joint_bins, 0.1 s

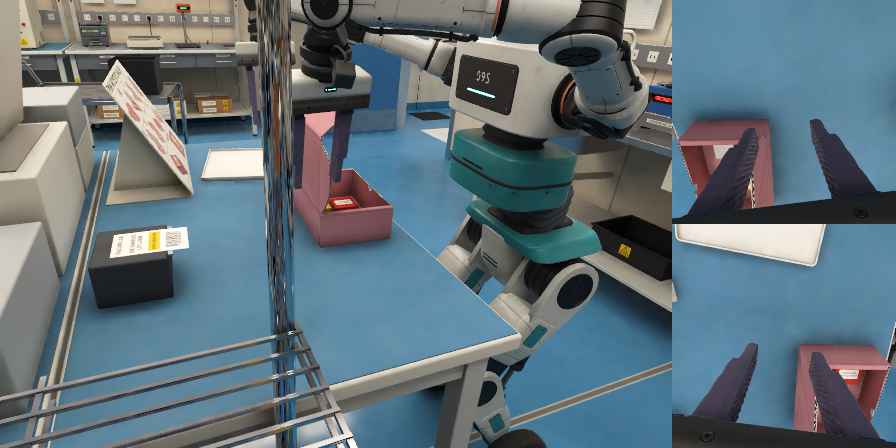R joints 111 32 -99 63 -65 94 -51, 569 -198 181, 0 21 -98, -99 11 3, 56. L joints 121 29 -119 64 -50 85 -54, 566 193 182, 0 -21 -98, 99 13 -3, 56. Torso joints 308. Base. Camera 746 837 431, -28 -85 -45, -95 30 3

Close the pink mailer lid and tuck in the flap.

128 127 128 128 128 128 129 111 128 127 128 128 128 128 129 112 128 128 128 128
